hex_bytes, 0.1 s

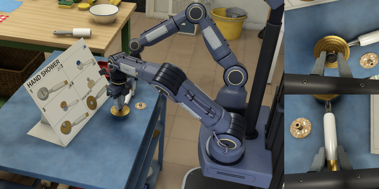R -47 1012 1408, -13 85 -52, -97 0 25, 26. L -87 973 1257, 0 100 0, 62 0 79, 23. Base. Camera 1030, 1 59 81, 100 -1 0

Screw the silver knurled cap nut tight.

800800800800800800FFA800800800800800800B1D800800800
